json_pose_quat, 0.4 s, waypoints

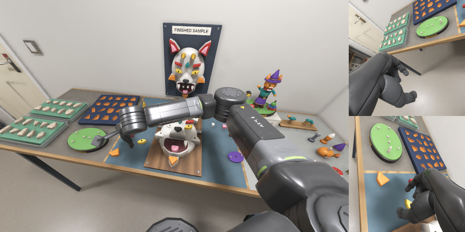R 456 42 102, -1 0 -100, 93 37 -1, 25, tips 15 19 124, 15 74 125, 7 43 74, -10 41 66, -22 39 60. L 274 420 224, 0 0 -100, -100 0 0, 24, tips 15 -20 124, 15 -74 125, 6 -44 74, -10 -40 66, -21 -39 59. Base. Camera 90 -27 550, 69 -27 -68, -35 -94 2
{"right": {"position": [0.456, 0.042, 0.102], "rotation": [0.004, -0.563, -0.826, 0.003], "gripper": 0.025, "thumb": [0.015, 0.019, 0.124], "index": [0.015, 0.074, 0.125], "middle": [0.007, 0.043, 0.074], "ring": [-0.010, 0.041, 0.066], "little": [-0.022, 0.039, 0.060]}, "left": {"position": [0.274, 0.420, 0.224], "rotation": [0.000, 0.707, -0.707, 0.000], "gripper": 0.024, "thumb": [0.015, -0.020, 0.124], "index": [0.015, -0.074, 0.125], "middle": [0.006, -0.044, 0.074], "ring": [-0.010, -0.040, 0.066], "little": [-0.021, -0.039, 0.059]}, "base": [0.000, 0.000, 0.000]}

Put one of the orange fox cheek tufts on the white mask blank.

{"right": {"position": [0.487, 0.117, 0.069], "rotation": [-0.003, -0.679, -0.734, 0.002], "gripper": 0.024, "middle": [0.007, 0.044, 0.074], "little": [-0.021, 0.039, 0.060]}, "left": {"rotation": [0.000, 0.707, -0.707, 0.001], "thumb": [0.015, -0.019, 0.124], "index": [0.016, -0.074, 0.125], "middle": [0.006, -0.044, 0.075], "ring": [-0.010, -0.040, 0.065]}}
